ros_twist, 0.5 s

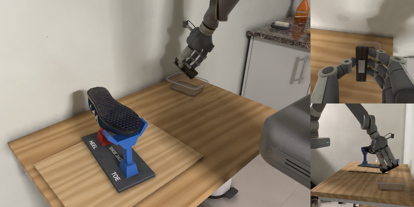R 738 -173 152, 48 9 -87, 16 -99 -1, 28, tips 0 -28 176, 30 23 178, 0 23 177, -30 24 177. Base. Camera -90 613 588, 70 -52 -49, -60 -80 -1

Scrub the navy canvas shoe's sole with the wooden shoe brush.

twist: {linear: {x: -0.116, y: 0.171, z: 0.120}, angular: {x: 0.11, y: 0.13, z: -0.32}}
gripper: {position: 0.013}
thumb: {thumb_x: 0.000, thumb_y: 0.000, thumb_z: 0.000}
index: {index_x: 0.000, index_y: 0.000, index_z: 0.000}
middle: {middle_x: 0.000, middle_y: 0.000, middle_z: 0.000}
ring: {ring_x: 0.000, ring_y: 0.000, ring_z: 0.000}
cmd_vel: {linear: {x: 0.000, y: 0.000}, angular: {z: 0.000}}
